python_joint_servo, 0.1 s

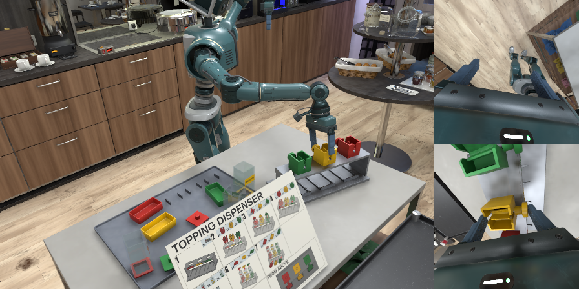R joints 79 62 -78 65 -107 83 149, 535 -541 163, 13 -20 -97, -55 80 -23, 87. L joints 157 64 -117 116 -50 110 -128, 299 293 430, 0 0 -100, 0 -100 0, 110. Torso joints 495. Base. Camera 387 -1670 831, -18 85 -50, 98 17 -6
right.servo_j([1.384, 1.089, -1.359, 1.140, -1.870, 1.456, 2.596])
right.gripper.move(0.087)
left.servo_j([2.742, 1.125, -2.038, 2.024, -0.873, 1.913, -2.235])
left.gripper.move(0.110)
torso.move(0.495)
base.move(0.000, 0.000, 0.000)

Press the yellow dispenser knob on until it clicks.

right.servo_j([1.379, 1.100, -1.363, 1.169, -1.888, 1.444, 2.617])
right.gripper.move(0.108)
left.servo_j([2.741, 1.121, -2.037, 2.021, -0.871, 1.913, -2.235])
